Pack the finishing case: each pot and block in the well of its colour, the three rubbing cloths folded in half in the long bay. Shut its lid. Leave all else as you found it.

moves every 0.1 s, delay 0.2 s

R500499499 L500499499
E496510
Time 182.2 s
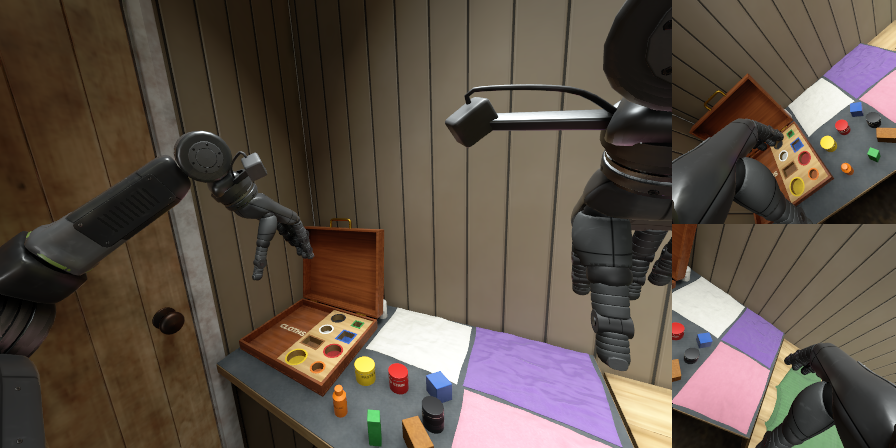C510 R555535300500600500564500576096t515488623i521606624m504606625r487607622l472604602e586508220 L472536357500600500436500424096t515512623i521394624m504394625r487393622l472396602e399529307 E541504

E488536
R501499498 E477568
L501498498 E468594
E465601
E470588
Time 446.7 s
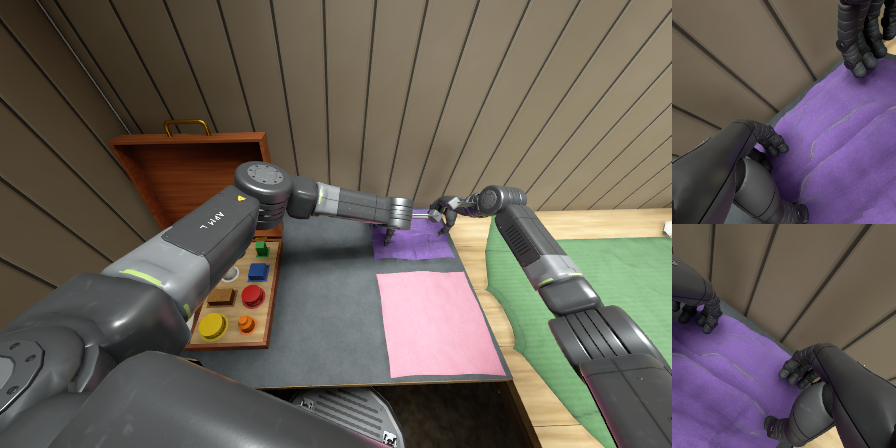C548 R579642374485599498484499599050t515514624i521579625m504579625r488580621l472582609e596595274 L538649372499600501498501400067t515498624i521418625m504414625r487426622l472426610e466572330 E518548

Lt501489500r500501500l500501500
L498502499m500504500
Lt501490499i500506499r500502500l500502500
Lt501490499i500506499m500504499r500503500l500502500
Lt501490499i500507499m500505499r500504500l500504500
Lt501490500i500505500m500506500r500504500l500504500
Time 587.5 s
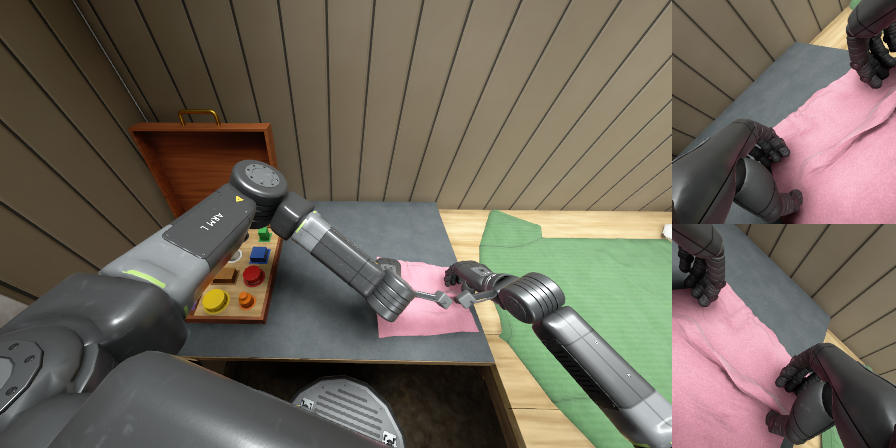C548 R578650323498600503488497599031t515520624i521565626m504566625r487566622l472569609e615607226 L534650325503600506481506402044t514483624i521424626m504423625r487423622l472421609e463572331 E518548

Ri500493500m500495500r500494500l500495500
Ri500493500m500495500r500494500l500495500
Ri500493500m500495500r500494500l500495500 Lt503496500
Ri500493499m500495500r500494500l500495500
Ri500493498m500495500r500494500l500495500
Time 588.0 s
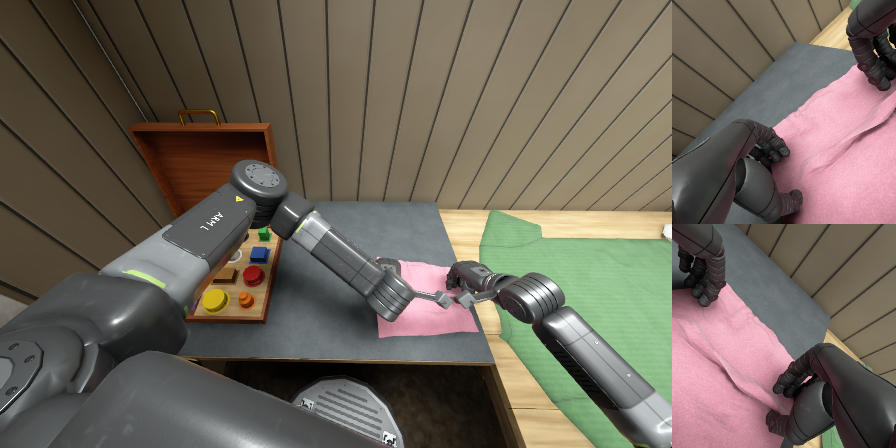C548 R578650323498600503488496599022t515520624i521554626m504558625r487557622l472560609e615607226 L534650325503600506481506402044t514483624i521424626m504423625r487423622l472421609e463572331 E518548

Rm500495500r500494500l501495500
Rm500494499r500495499l501495500
R499501500m500494500l500495500
R499502500t500505500i500501500m500500499l500496500
Rt500511499i499499499m500500499l500497500
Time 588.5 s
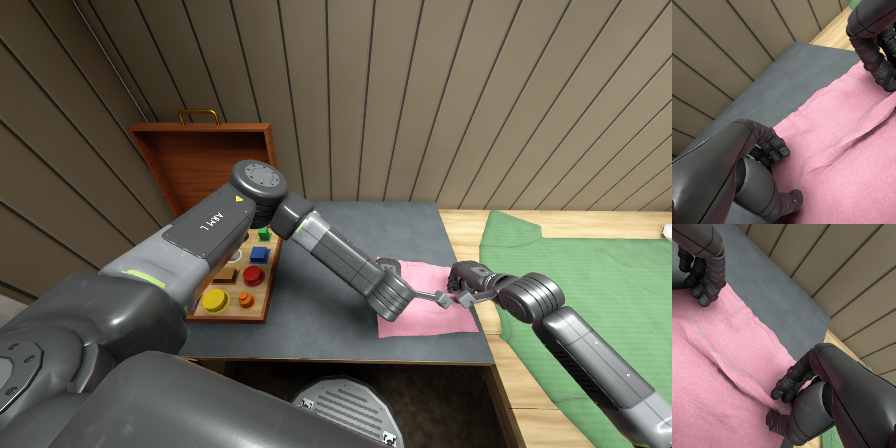C548 R578650323498600503488496599014t515520624i521547624m504550625r487548622l473553609e615607226 L534650325503600506481506402044t515483624i521424626m504423625r487423622l472421609e463572331 E518548

Rt501516498i499496499m500498499
hold
R500501501t501514498i500496499m500497500
Rt501510498i500497499m500497499 Lt503497501
Rt500509498m500496499
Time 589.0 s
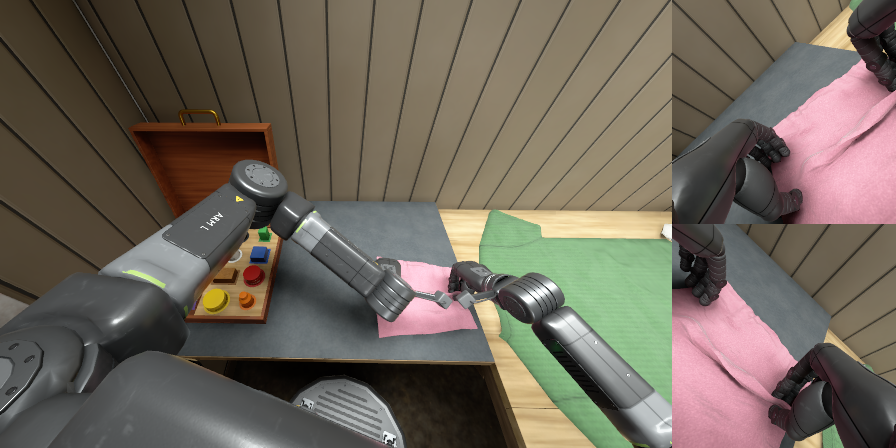C548 R578650323498600503488497599004t515528624i521545624m504548625r487547621l472549609e615607227 L533650326503600506481506402043t515482624i521424626m504423625r487423622l472421609e463572331 E518548

R500502501t500510498 Lt503497500
hold
R500501501
Lt503498500
R500502501t500510498
hold
hold
R500501501
hold
Lt503498499
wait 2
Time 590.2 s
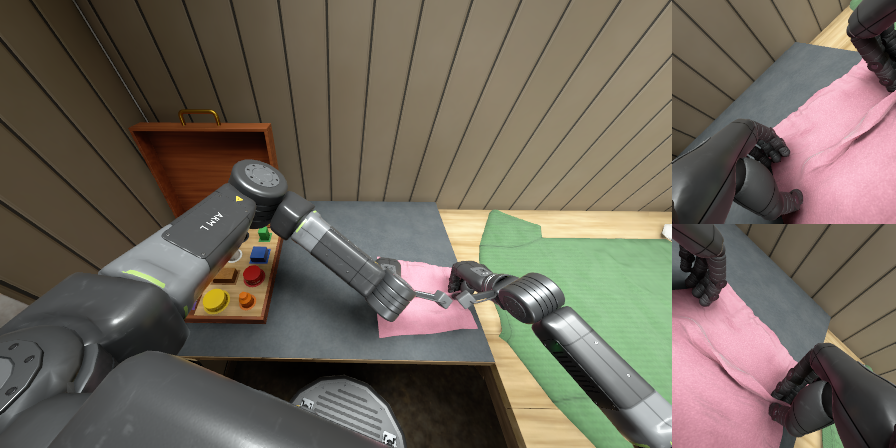C548 R578650323498600503488497599000t516530624i521544624m504546625r487547621l472549609e615607226 L534650326503600506481506402043t515483625i521424626m504423625r487423622l472421609e463572331 E518548

hold
hold
Rt500513496i499495498m501497498
Rt501521493i499492496m501495497 Lt502497501
Rt501523492i499490495m501494496
R500500500t501522492m500494497
hold
R500501501i501489495
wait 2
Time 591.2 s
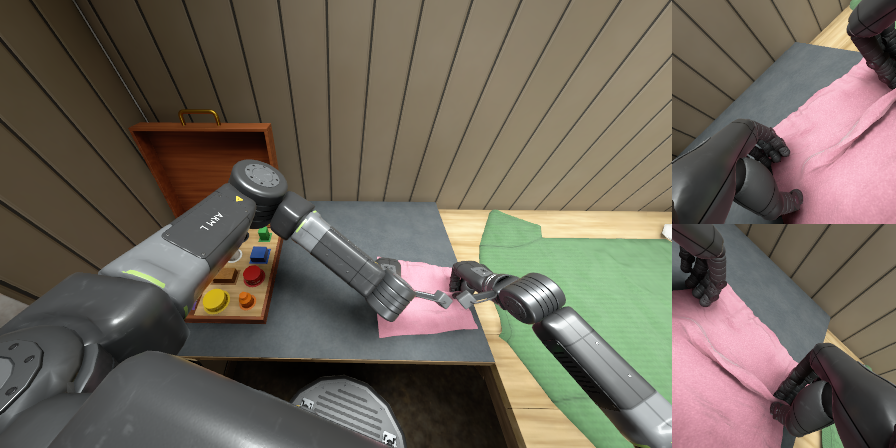C548 R578650323498600503488496599000t515532624i518546624m504546625r487547621l472549609e615607226 L534650326503600506481506402043t515483625i521424626m504423625r487423622l472421609e463572331 E518548

Rt501522492
Ri497490495
Lt503498499
hold
Ri496491496
R501499500 L500500500
R501497500 L500499500
R500495501i495492496 L500498500
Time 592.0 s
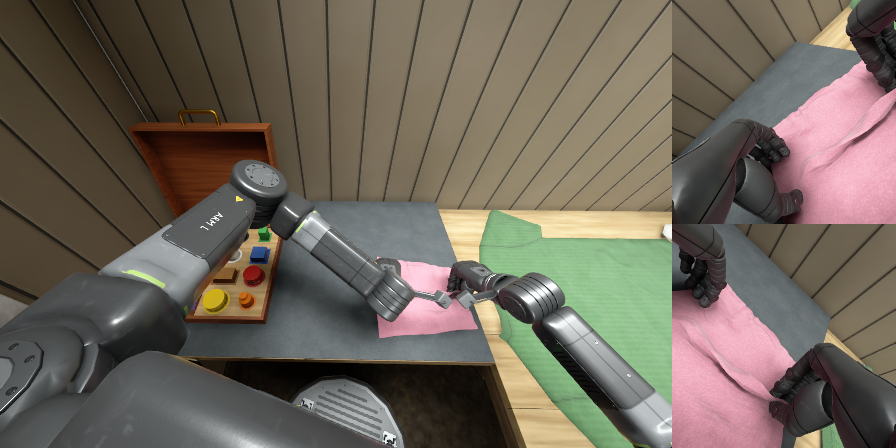C548 R578650323498600503488496599000t517532624i524544624m504545624r487547621l472549609e615607226 L533650326503600506481506402044t515483624i521424626m504423625r487423622l472421609e463572331 E518548

R499492501 L500496500t501498500
R499490500 L500494500t499500501
R499489500i500488495 L499494499t498501501
R499489500 L499495499
R499489500 L499495499t499501500
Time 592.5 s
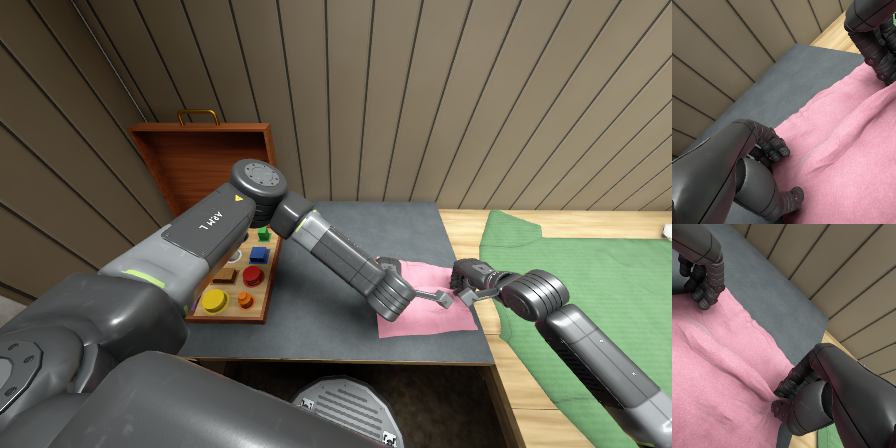C548 R578647323498600503488497599000t514534623i518547624m504545624r487547621l472549609e615606226 L534649325503600506481507402042t517481624i521424626m504423625r487423622l472421609e462572331 E518548

R499490500 L499495499
R499490500 L499495499
R499490500 L499495498
R499490500 L499495498499500500500
R499490500 L500495498
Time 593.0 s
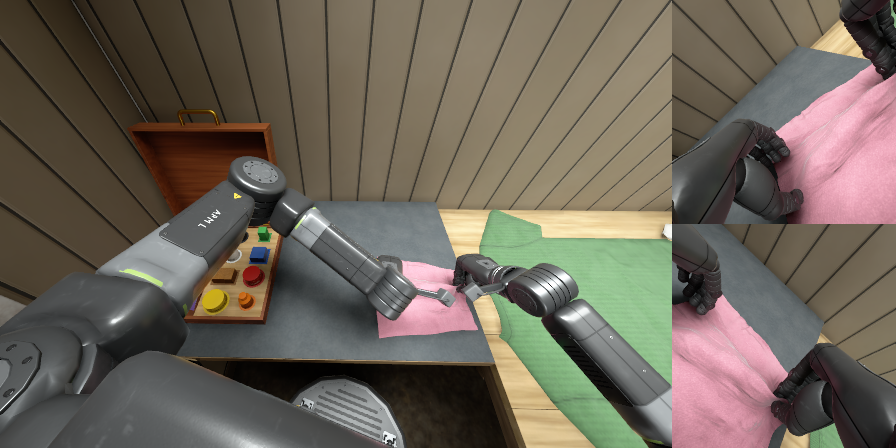C548 R578642323498600503488497599000t514534623i519546624m504545624r487547621l472549609e616605228 L534646325503600506481507402044t516483625i521424626m504423625r487423622l472421609e462571331 E518548

R499490500 L500495498
R498490500 L500495497499500501500
R498490500 L500496497
R499490500 L500496498
R499491500 L499496498499500500500
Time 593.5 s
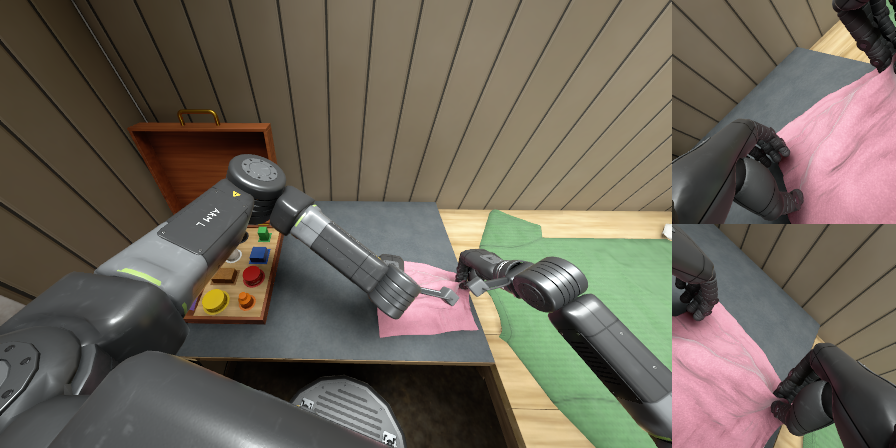C548 R578638323498600503488497599000t514534623i519546624m504545624r487547621l472549609e617604229 L534644324502600505481505402044t516483625i521424626m504423625r487423622l472421609e463570331 E518548

R499494500 L499497498
R499496500
hold
hold
hold
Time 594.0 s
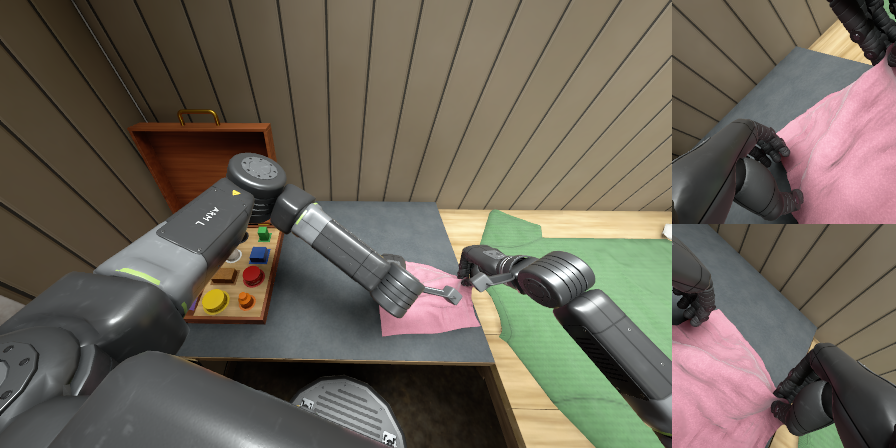C548 R578634323498600503488497599000t514534623i519546624m504545624r487547621l472549609e618603230 L534643323502600504481504402044t516483625i521424626m504423625r487423622l472421609e463569331 E518548

L500499499
L502499499
L505499500
L506499500
L506501500e507498499
L506503500
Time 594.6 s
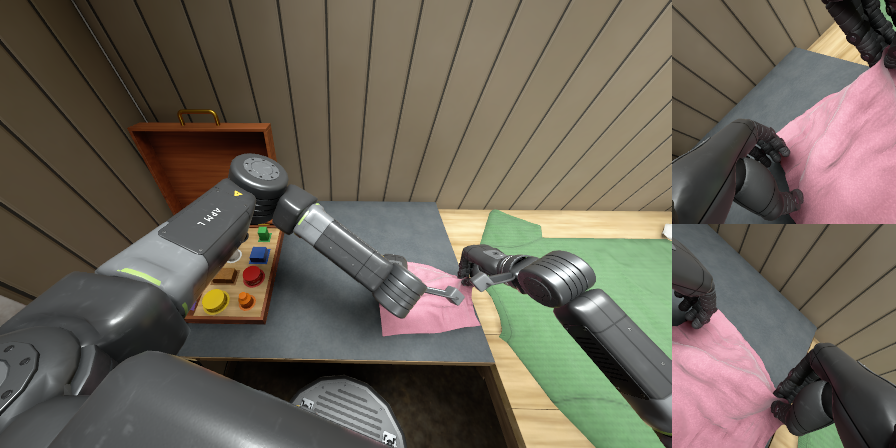C548 R578634323498600503488497599000t514534623i519546624m504545624r487547621l472549609e618603230 L536643323502600504481504402044t516483625i521424626m504423625r487423622l472421609e464569331 E518548

L504505500
L501507500
L500507500500501500500
L500506499
L499504499500500500500
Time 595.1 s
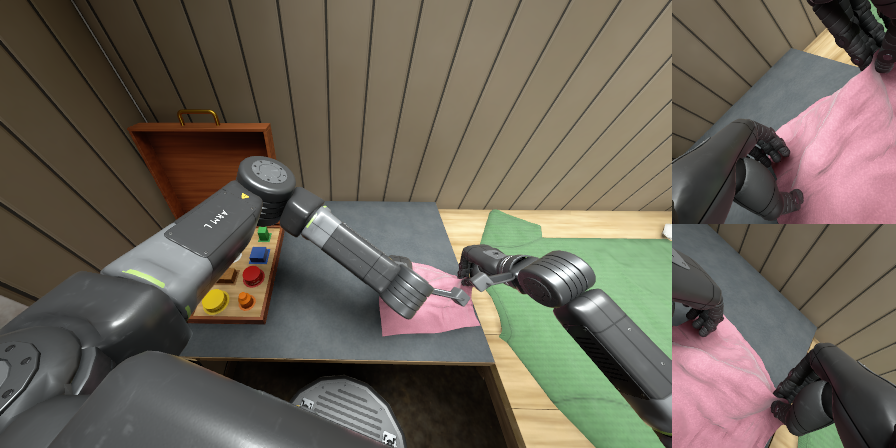C548 R578634323498600503488497599000t514534623i519546624m504545624r487547621l472549609e618603230 L539645324501600504481504402044t516483625i521424626m504423625r487423622l472421609e467570330 E518548

L499502499
hold
hold
L499499500
hold
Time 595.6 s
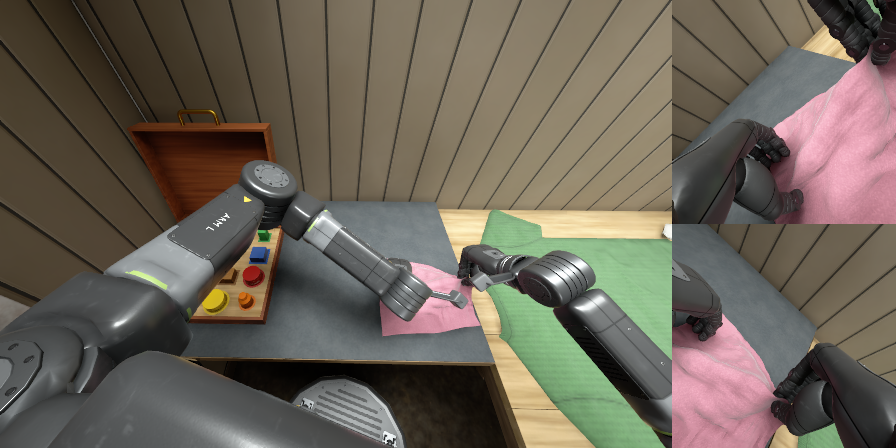C548 R578634324498600503488497599000t514534623i519546624m504545624r487547621l472549609e618603230 L539648324501600503481504402044t516483625i521424626m504423625r487423622l472421609e467572330 E518548

hold
L499502499
L499504499
L499505499
L499504500
L498503500
L498502500
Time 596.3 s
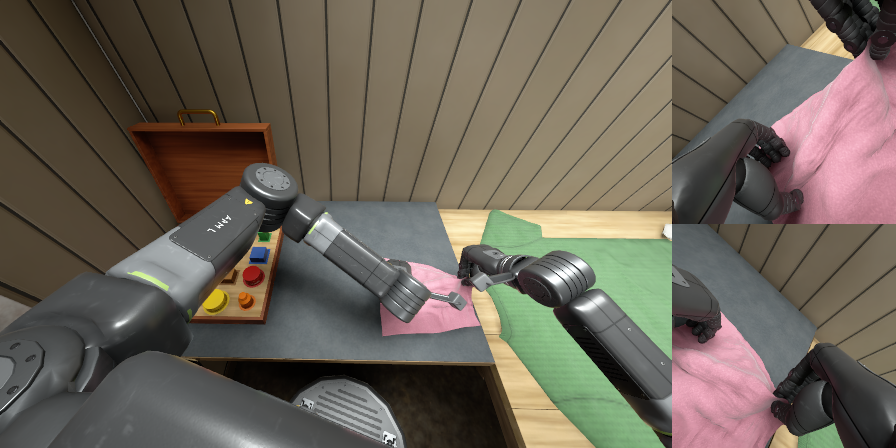C548 R578634323498600503488497599000t514534623i519546624m504545624r487547621l472549609e618603230 L539650323501600503481504402044t516483625i521424626m504423625r487423622l472421609e467573329 E518548

hold
L498501500t499500500
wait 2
L498501500500500500500
L498501500499500500500
hold
Lt498500500
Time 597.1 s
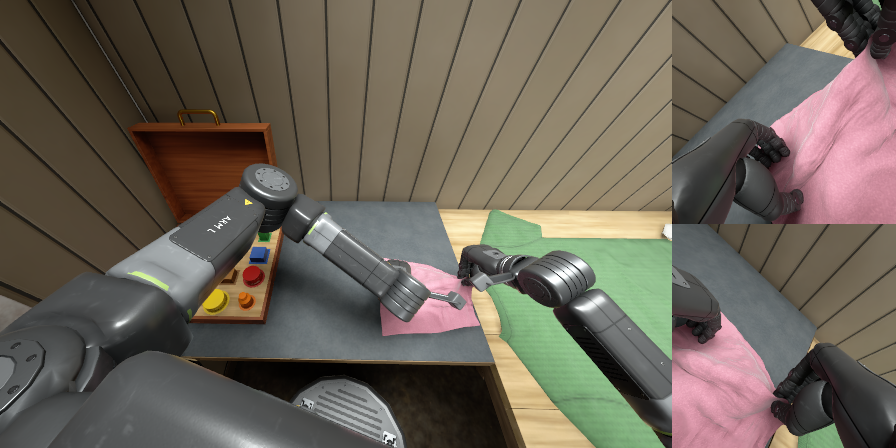C548 R578634324498600503488497599000t514534623i519546624m504545624r487547621l472549609e618603230 L539650324501600503481503402044t516483624i521424626m504423625r487423622l472421609e467573330 E518548

Lt499495500i500506500m500505500r500506500l500504500
hold
L499502499i500506500m500505500r500506499l500504500
L499501500t499494500i500506500m500505500r500506500l500504500
Li500506500m500505500r500506500l500504500
L498501501t500494500i500506500m500505500r500505500l500505500
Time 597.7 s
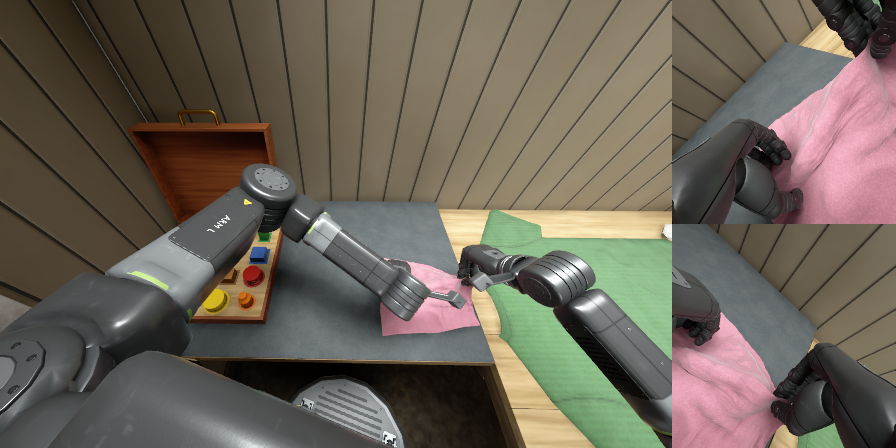C548 R578634324498600503488496599000t514534623i519546624m504545624r487547621l472549609e618603230 L539650323501600502481502402038t516482625i521429626m504428625r487428622l472425609e467573330 E518548

Lt500498499i500506499m500505500r500506500l500505500
Li500506499m500505500r500506500l500505500
Li500506500m500505500r500506500l500505500
Lm500505500r500506500l500506500
Li500504500m500505500r500506500l500506500
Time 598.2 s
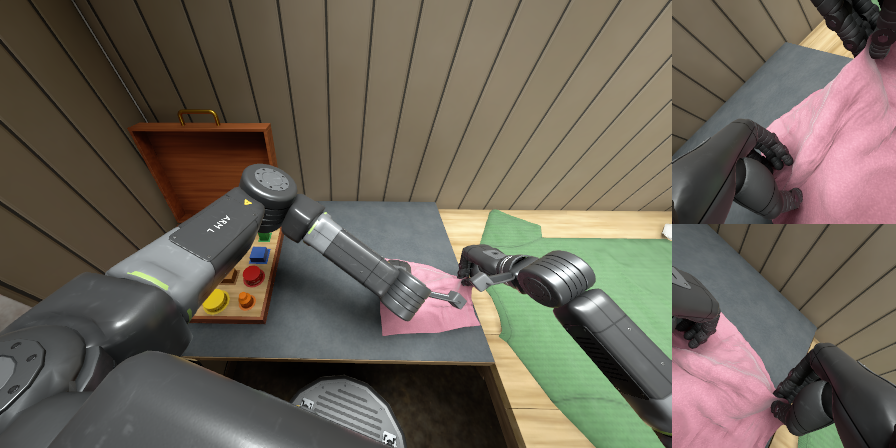C548 R578634324498600503488496599000t514534623i519546624m504545624r487547621l472549609e618603230 L539650323501600502481502402028t515481625i521439625m504436625r487438622l472433609e467573330 E518548

Li500506500m500505500r500506500l500506500
L498501500m500505500r500506500l500506500
Li500506500m500506500r500506500l501506500
L498502499i500506498m500506499r500505499l501506500
Lt500495500i500502499m500502499l500506500
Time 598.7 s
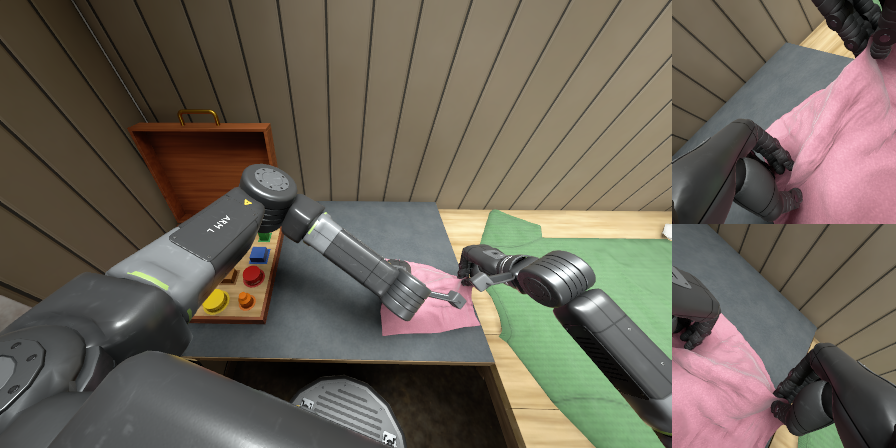C548 R578634324498600503488497599000t514534623i519546624m504545624r487547621l472549609e618603230 L539650324501600502481502402021t515481624i521447626m504442626r487448622l472442610e467573330 E518548

Lt500490499i499503499m500502498l500505500
L498501497t501486498i499504499m500503498
Lt501487498m500504499
Lt501490498i500505498m500504499
L499501500t500493499m500504500
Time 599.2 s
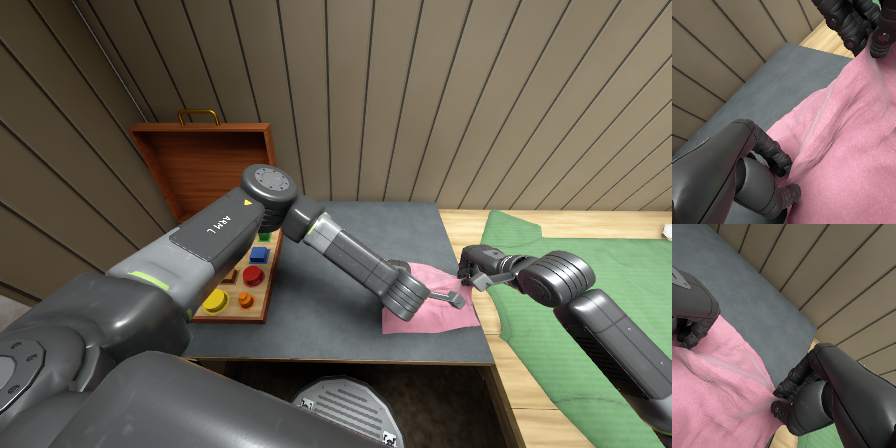C548 R578634324498600503488496599000t514534623i519546624m504545624r487547621l472549609e618603230 L539650323501600502481502402009t515474624i520453624m504446624r487453621l472450610e467574330 E518548

hold
Lt500492499i499504499m500503500
Li499505498m500503499
L498501498t500492498m500504499
L498501498t501490497
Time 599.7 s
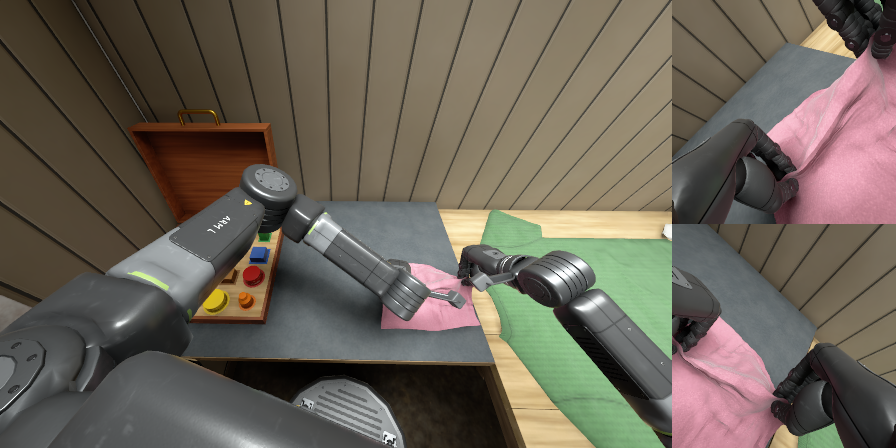C548 R578634324498600503488497599000t515534623i519546624m504545624r487547621l472549609e618603230 L539650324501600502481503402002t515469624i521454624m504449625r487453621l472451610e467574330 E518548

Lm501503500
hold
Lt501490498
hold
L499501498m500503499
hold
Lt501489497
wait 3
L498500499t501484495i499507497m500505498
Lt502478492i499510495m500506497
L499500499t502477492
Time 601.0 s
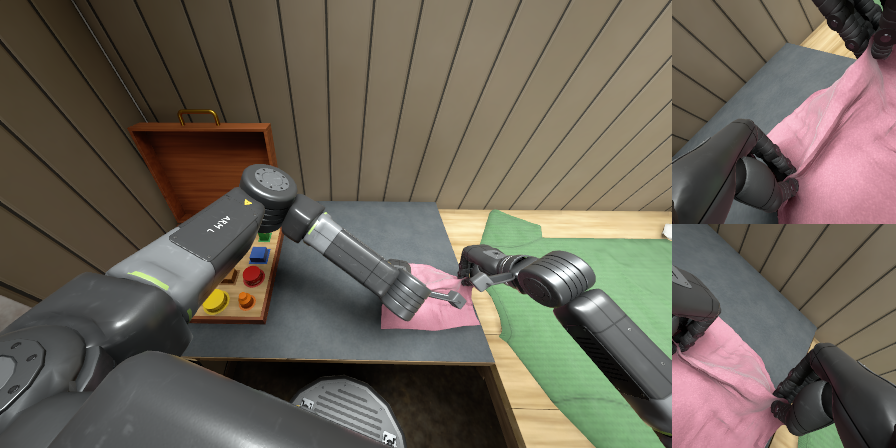C548 R578634323498600503488497599000t515534623i519546624m504545624r487547621l472549609e618603230 L539650324501600502481503402001t515469624i520455624m504452625r487453621l472451610e467573330 E518548

hold
Lt502477492m501506498
hold
hold
Lt502476492
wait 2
L498498499
R499498500 L498495499500500499500m501506496
R499497500499499501500 L497490500m501507496
R498496499499498502500 L496485500499500498500
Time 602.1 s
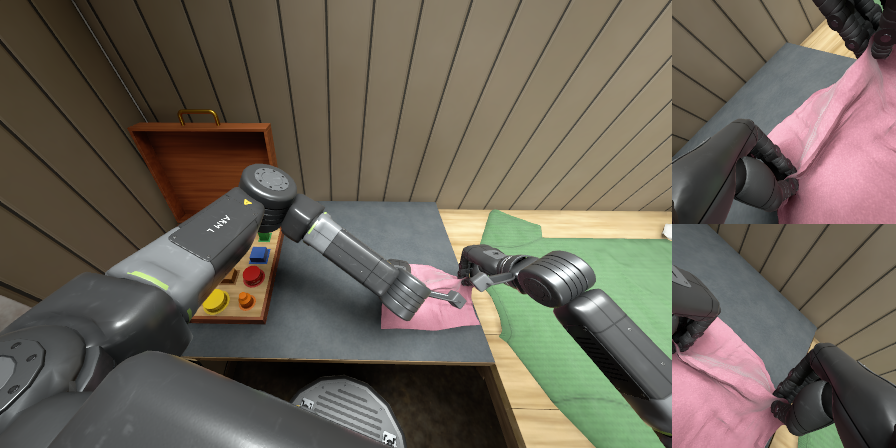C548 R578634324498600503488497599000t515534623i519546624m504545624r487547621l472549609e618603230 L539650324501600502481502402000t516468624i521455624m504453625r487453621l472451610e467573330 E518548

R499496499 L495482500499500498500
R499495499499499501500 L495479500500500498500
R500495500499498501500 L496478499500500498500e494486504
R500494500 L497479500
R500494499 L498480500
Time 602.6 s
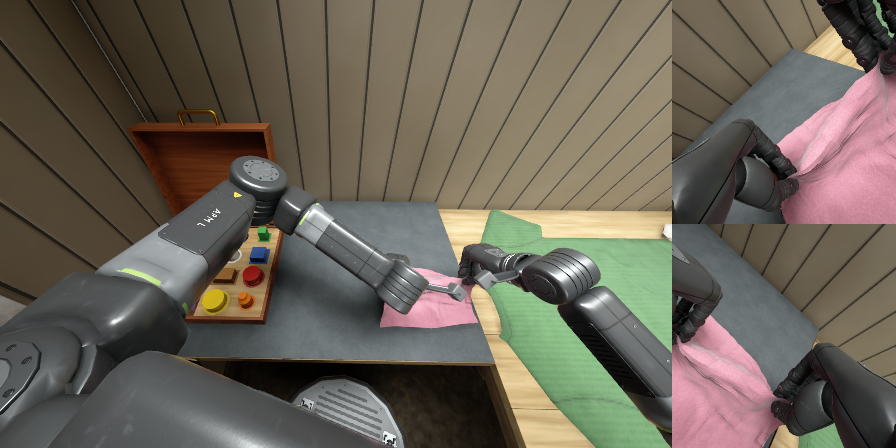C548 R578633323496600502486497599000t514534623i519546624m504545624r487547621l472549609e618602230 L538643324504600501481502402000t516468624i521455624m506454625r487453621l472451610e463570331 E518548

R499493498 L498480500
R499492499 L498481499
R499491500 L499482499
R500490500499499500500 L499484499499499500500
R499488500 L499485499e500491501
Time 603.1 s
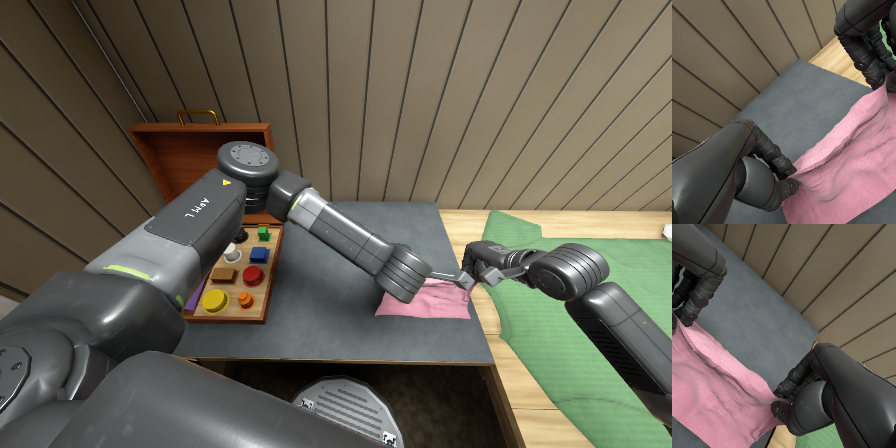C548 R578630323495600501484498599000t514534623i519546624m504545624r487547621l472549609e619600231 L537632324505600501481502402000t516468624i521455624m506454625r487453621l472451610e461564333 E518548

R499487500500498500500 L498487498500499500500e501490501
R498486500 L499486498500498500500
R498486500500499500500 L499487498
R498487500500498500500 L498487498500498500500
R499487500 L498487498
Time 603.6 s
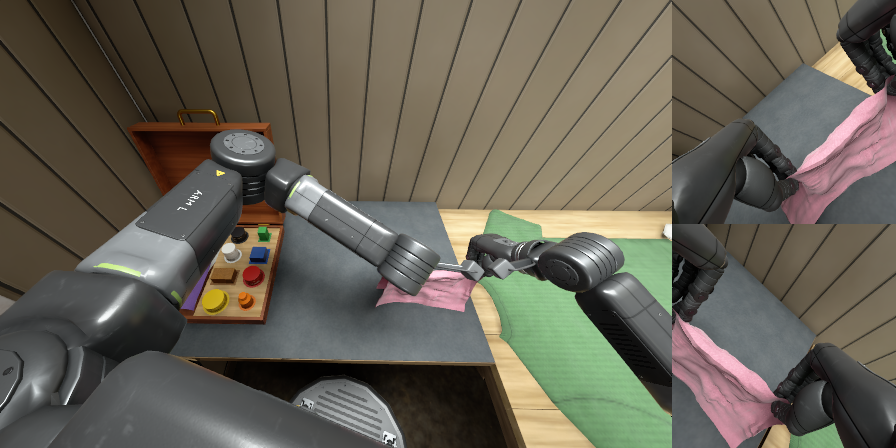C548 R578624323495600500482499598000t514534623i519546624m504545624r487547621l472549609e620598233 L537624323505600500483501401000t516468624i521455624m506454625r487453621l472451610e461559333 E518548

R499487500500499500500 L498486498500499500500
R498486500499499500500 L498487498500499500500
R498486500499498500500 L499487498500498500500
R498487501500497500500 L498487497500497500500
R497487500500497500500 L498487496500497500500
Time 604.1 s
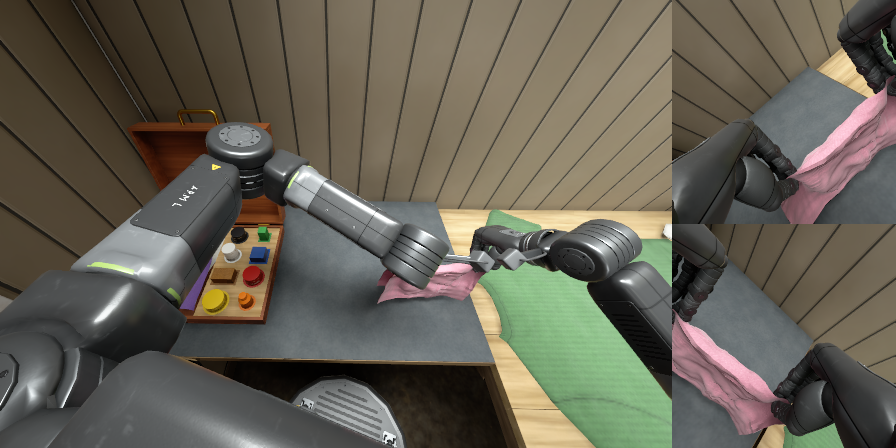C548 R578618324495600500480499598000t514534623i519546624m504545624r487547621l472549609e621596236 L536618322505600500485501401000t516468624i521455624m506454625r487453621l472451610e461556333 E518548

R496487500500496500500 L497487494500496499500
R495487501500494500500 L496488492499494500500e506493499
R494488501500493500500 L496488491499493500500e507492499
R493488501500493500500 L496488490500493500500e511487497
R493488501500492500500 L496489490500493500500e512481496
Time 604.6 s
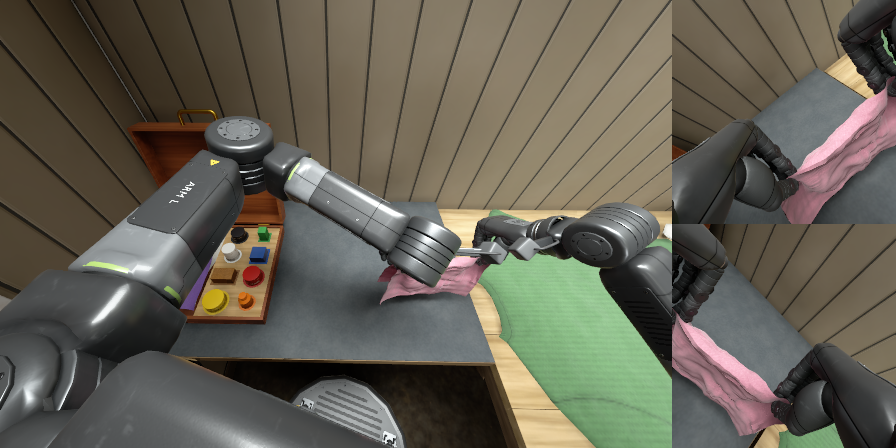C548 R577612324495600499474499597000t514534623i519546624m504545624r487547621l472549609e622594239 L536612320505600500492501400000t516468624i521455624m506454625r487453621l472451610e463553333 E518548

R493488501500492500500 L495489490500492500500e511477496
R494488501500492500500e500497504 L495488490500492500500e511477495
R494488501500493500500e500496510 L496488490500493500500e510477494
R494490501499494500500 L496491492499494500500e507480495
R495492500499495500500 L496492493499495500500e505486496
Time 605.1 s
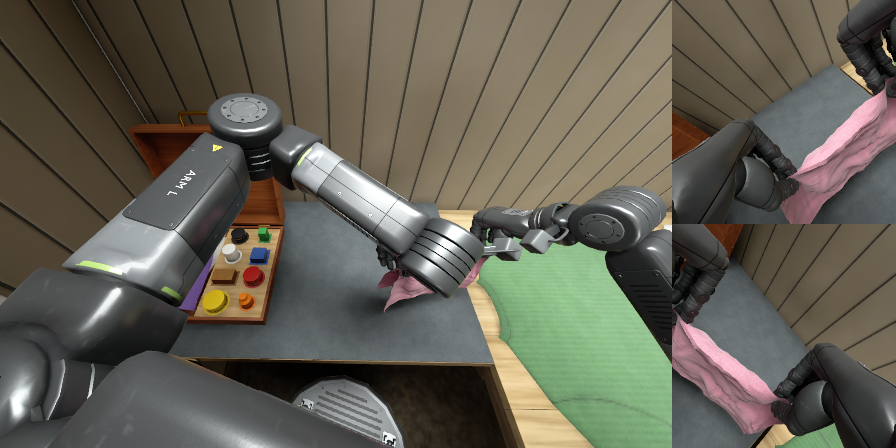C548 R574606325495600498459499591000t514534623i519546624m504545624r487547621l472549609e621592243 L534607315506600501507501400000t515468624i521455624m506454625r487453621l472451610e468544331 E518548

R496493500500496500500 L498493495500497500500e505492497
R497496500 L498496497500498500500
R498498500
hold
hold
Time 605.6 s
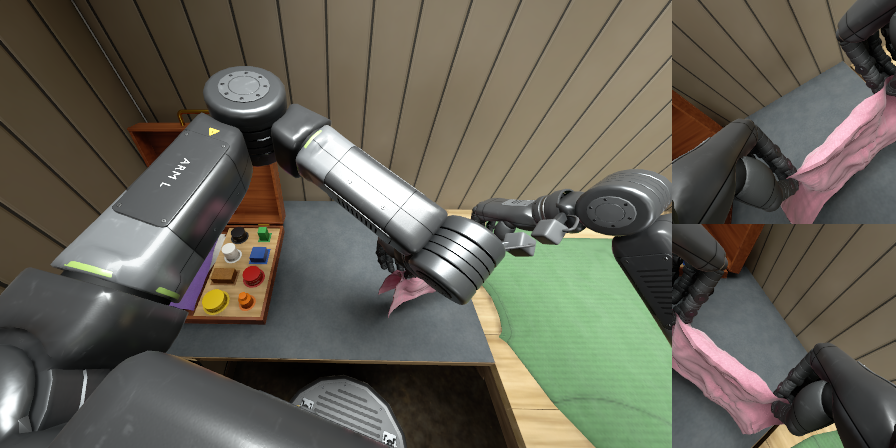C548 R572602326495600497452500588000t514534623i519546624m504545624r487547621l472549609e621590247 L533602312505600501515500401000t515468624i521455624m506454625r487453621l472451610e471537329 E518548

hold
L499499499
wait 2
B500500501
B500500506
B501500514
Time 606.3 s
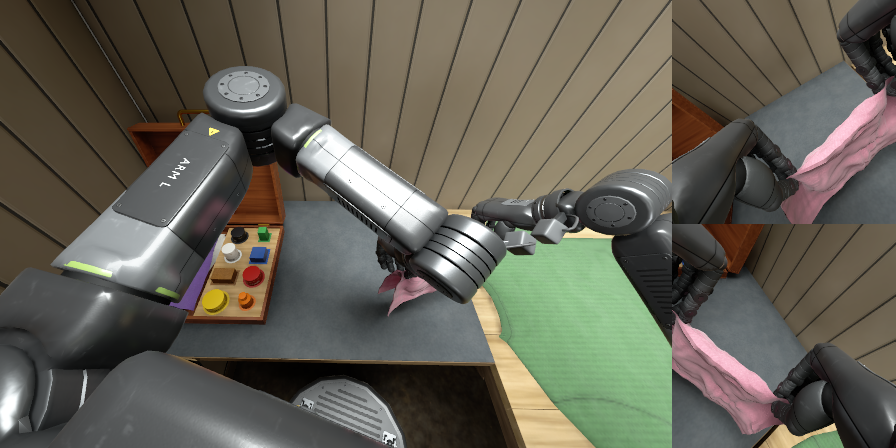C548 R572602326495600497452500588000t514534623i519546624m504545624r487547621l472549609e621590247 L533602312505600501515500401000t515468624i521455624m506454625r487453621l472451610e471537329 E518548

B502500523
R499499500500500499500 B503501531
B503501538
B504501546
B504501552
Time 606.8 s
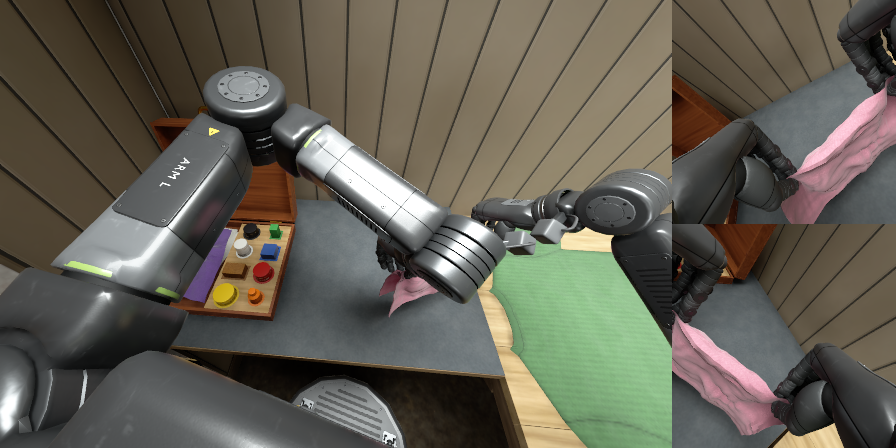C548 R572602326495600497452500588000t514534623i519546624m504545624r487547621l472549609e621590245 L533602312505600501515500401000t515468624i521455624m506454625r487453621l472451610e472537330 E518548

B504501559
B505501565
B506502570
B506502574
B506502576
